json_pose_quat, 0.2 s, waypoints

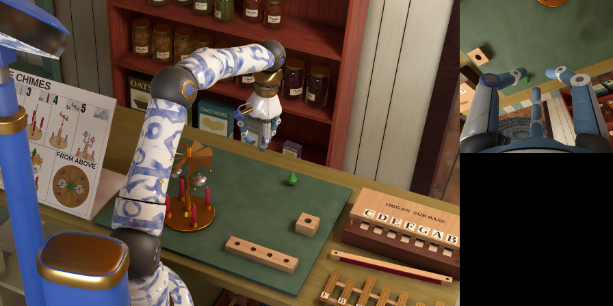R 586 -163 194, 2 4 -100, 92 40 4, 37, tips 0 -27 147, 23 13 147, -23 13 147. Base. Camera -922 -375 1246, 80 15 -59, 21 -98 4
{"arm": {"position": [0.586, -0.163, 0.194], "rotation": [0.003, -0.547, -0.837, -0.023], "gripper": 0.037, "thumb": [0.000, -0.027, 0.147], "index": [0.023, 0.013, 0.147], "middle": [-0.023, 0.013, 0.147]}, "base": [0.000, 0.000, 0.000]}

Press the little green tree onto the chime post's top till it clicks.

{"arm": {"position": [0.613, -0.201, 0.165], "rotation": [0.000, -0.546, -0.837, -0.032], "thumb": [0.000, -0.027, 0.146], "index": [0.023, 0.014, 0.147]}}
